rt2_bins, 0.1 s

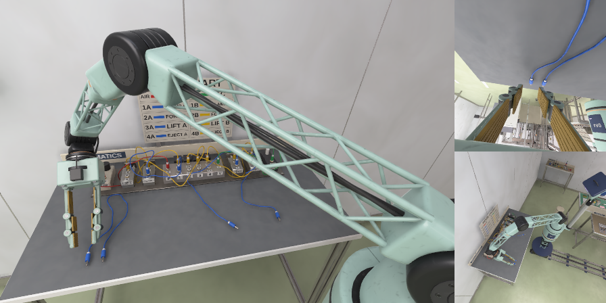R 712 -448 64, -3 77 -64, -100 -3 0, 45. Base. Camera 434 107 721, -23 -80 -56, -97 25 5

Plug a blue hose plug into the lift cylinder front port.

0 128 130 125 128 128 129 189 128 128 128
